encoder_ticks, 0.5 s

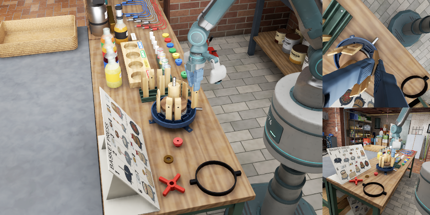R joints 21 29 120 1 32 -55, 457 -164 196, -1 1 -100, -55 84 2, 6. Torso joints 284. Camera 700 940 1034, -7 -76 -65, -100 9 -1
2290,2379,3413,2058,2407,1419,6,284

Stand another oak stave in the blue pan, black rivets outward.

2231,2428,3345,2072,2426,1431,0,284
